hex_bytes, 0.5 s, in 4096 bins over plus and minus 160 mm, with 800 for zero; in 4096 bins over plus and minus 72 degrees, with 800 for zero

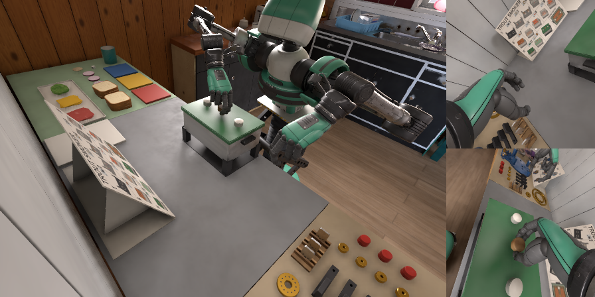R 28 443 743, -1 100 1, 35 1 -94, 28, tips 14 26 124, 24 69 125, 6 68 125, -10 41 58, -22 41 52. L 196 407 456, 0 100 0, 94 0 33, 45, tips 15 -17 124, 24 -77 125, 6 -76 126, -10 -40 66, -21 -39 60. Base. Camera 638, 5 65 76, 100 -7 0

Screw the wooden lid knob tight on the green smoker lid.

7FB7F88007F9809E10DE68008008007FF7F47FA80080080080180B7EC7FC80C7F6800800800800800800898800800800800800800800800800800800800800800800800800800
